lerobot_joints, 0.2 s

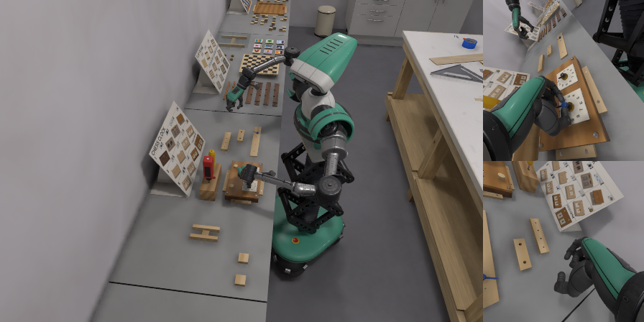R joints 95 101 -90 135 83 -54 11, 390 -299 995, 1 -1 -100, 90 43 0, 16, tips 17 25 107, 17 69 108, 6 43 74, -10 41 66, -22 39 60. L joints 55 69 -56 108 113 -70 -71, 410 207 922, 4 -9 -100, 14 99 -8, 4, tips 18 -33 106, 18 -59 108, 6 -44 69, -10 -41 62, -22 -40 56. Torso joints 269. Base. Camera 661 1355 2155, -14 -72 -68, -98 18 1
{"right_j1.pos": 95.4, "right_j2.pos": 101.0, "right_j3.pos": -89.5, "right_j4.pos": 134.9, "right_j5.pos": 82.9, "right_j6.pos": -53.7, "right_j7.pos": 10.8, "right_grip.pos": 17, "right_thumb_x.pos": 16.6, "right_thumb_y.pos": 24.8, "right_thumb_z.pos": 106.7, "right_index_x.pos": 17.3, "right_index_y.pos": 69.2, "right_index_z.pos": 107.7, "right_middle_x.pos": 6.5, "right_middle_y.pos": 43.2, "right_middle_z.pos": 73.8, "right_ring_x.pos": -9.6, "right_ring_y.pos": 40.6, "right_ring_z.pos": 65.7, "right_little_x.pos": -21.6, "right_little_y.pos": 39.4, "right_little_z.pos": 59.7, "left_j1.pos": 54.7, "left_j2.pos": 69.2, "left_j3.pos": -55.8, "left_j4.pos": 107.6, "left_j5.pos": 113.5, "left_j6.pos": -70.3, "left_j7.pos": -71.4, "left_grip.pos": 4, "left_thumb_x.pos": 17.5, "left_thumb_y.pos": -32.5, "left_thumb_z.pos": 106.2, "left_index_x.pos": 18.3, "left_index_y.pos": -58.9, "left_index_z.pos": 108.4, "left_middle_x.pos": 6.5, "left_middle_y.pos": -43.7, "left_middle_z.pos": 69.2, "left_ring_x.pos": -9.7, "left_ring_y.pos": -41.0, "left_ring_z.pos": 61.8, "left_little_x.pos": -21.6, "left_little_y.pos": -40.1, "left_little_z.pos": 55.6, "t1.pos": 268.8, "forward.pos": 0.0, "left.pos": 0.0, "turn_left.pos": 0.0}

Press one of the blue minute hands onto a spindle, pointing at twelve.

{"right_j1.pos": 95.4, "right_j2.pos": 101.0, "right_j3.pos": -89.5, "right_j4.pos": 134.9, "right_j5.pos": 82.9, "right_j6.pos": -53.7, "right_j7.pos": 10.8, "right_grip.pos": 17, "right_thumb_x.pos": 16.6, "right_thumb_y.pos": 24.9, "right_thumb_z.pos": 106.7, "right_index_x.pos": 17.2, "right_index_y.pos": 69.3, "right_index_z.pos": 107.7, "right_middle_x.pos": 6.5, "right_middle_y.pos": 44.0, "right_middle_z.pos": 73.1, "right_ring_x.pos": -9.6, "right_ring_y.pos": 40.4, "right_ring_z.pos": 65.1, "right_little_x.pos": -21.4, "right_little_y.pos": 39.4, "right_little_z.pos": 59.8, "left_j1.pos": 55.6, "left_j2.pos": 67.9, "left_j3.pos": -56.0, "left_j4.pos": 106.3, "left_j5.pos": 113.9, "left_j6.pos": -72.8, "left_j7.pos": -69.8, "left_grip.pos": 7, "left_thumb_x.pos": 17.6, "left_thumb_y.pos": -30.4, "left_thumb_z.pos": 105.9, "left_index_x.pos": 18.2, "left_index_y.pos": -61.3, "left_index_z.pos": 108.5, "left_middle_x.pos": 6.4, "left_middle_y.pos": -43.7, "left_middle_z.pos": 69.7, "left_ring_x.pos": -9.7, "left_ring_y.pos": -41.2, "left_ring_z.pos": 61.8, "left_little_x.pos": -21.4, "left_little_y.pos": -40.2, "left_little_z.pos": 55.6, "t1.pos": 268.8, "forward.pos": 0.1, "left.pos": 0.2, "turn_left.pos": 0.0}
